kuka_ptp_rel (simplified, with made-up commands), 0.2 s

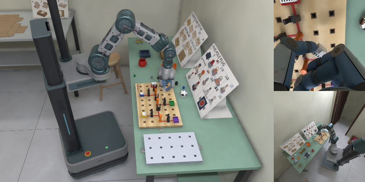R joints 74 -50 27 105 0 48 47, 460 -316 101, 0 1 -100, 33 -94 -1, 21, tips 0 -20 157, -15 0 129, 0 20 158, 23 0 97. Torso joints 580. Base. Camera -128 -1264 1042, 29 69 -66, 92 -38 1

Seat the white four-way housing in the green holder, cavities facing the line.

PTP_REL {A1 -1.13, A2 5.80, A3 4.07, A4 -5.48, A5 0.34, A6 1.40, A7 14.40}
GRIP(5.9)
